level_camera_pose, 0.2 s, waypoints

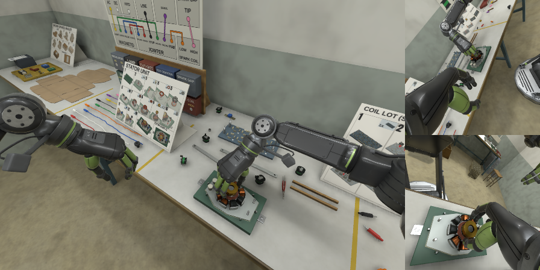R 92 506 321, -1 100 1, -85 -1 -52, 50, tips 15 14 124, 23 79 126, 6 79 125, -10 41 66, -21 39 60. L -215 376 276, -1 100 -1, -96 -1 -26, 33, tips 15 -23 124, 24 -70 125, 6 -71 125, -10 -40 66, -22 -39 59. Base. Head 6 41. Camera 1381, 0 66 75, 100 0 0
R523626330499600501415499448050t500500500i500500500m500500500r500500500l500500500 L446594319499600499404499474033t500500500i500500500m500500500r500500500l500500500 B500500500 E500500

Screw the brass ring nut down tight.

R523627330499600501445500416050 L446594319499600500404499474033m500499500r500500499l500500499 E501500
